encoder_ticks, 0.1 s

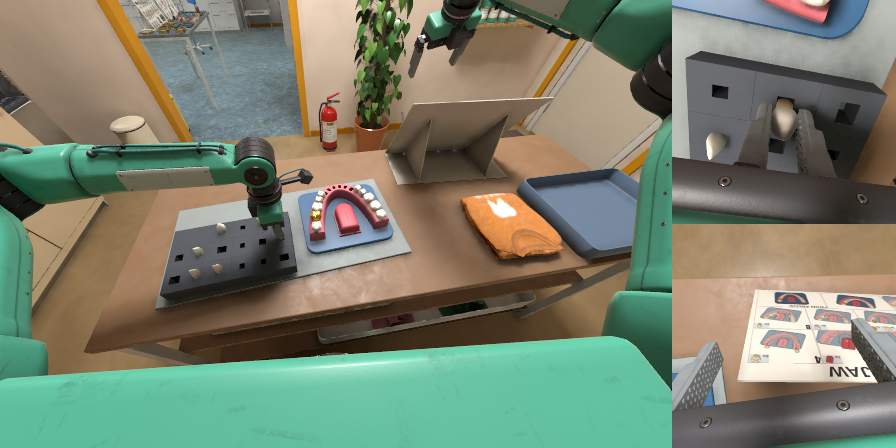R joints 116 31 -108 58 -82 77 11, 821 -308 341, 42 -4 -91, 23 -96 15, 110. L joints 93 38 -98 118 88 -83 0, 490 121 85, 1 -1 -100, -98 -18 -1, 21. Torso joints 522. Base. Camera 132 -5 547, 62 -4 -78, -6 -100 0
3370,2399,817,2713,1115,2918,2174,110,3104,2480,937,3389,3051,1101,2053,21,522,0,0,2048

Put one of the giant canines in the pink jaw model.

3371,2398,818,2710,1115,2920,2172,110,3152,2454,959,3358,3116,1071,1982,0,521,0,0,2048
